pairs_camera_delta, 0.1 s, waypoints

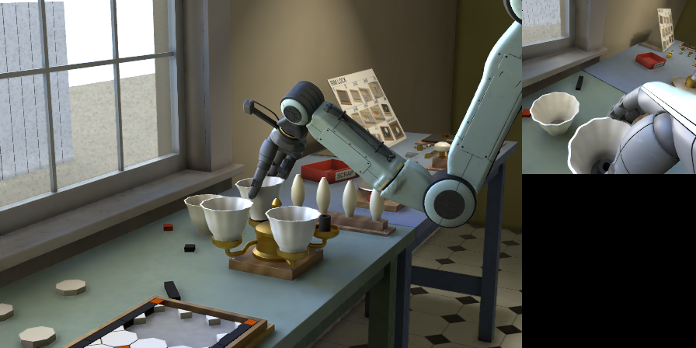R -3 23 1743, -40 87 29, 20 -22 95, 93, tips 20 -2 150, 30 115 151, 8 107 150, -13 52 67. Base. Camera 1377, 0 -97 -23

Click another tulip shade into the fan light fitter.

position x=+0 y=+0 z=+1 rotation rx=+0.5 ry=-0.4 rz=+0.5 grip=-15 thumb thumb_x=+3 thumb_y=+48 thumb_z=-2 index index_x=-1 index_y=-28 index_z=+1 middle middle_x=+0 middle_y=-27 middle_z=-5 ring ring_x=+0 ring_y=+0 ring_z=+0 | base forward=+0 left=+0 turn_left=+0.0
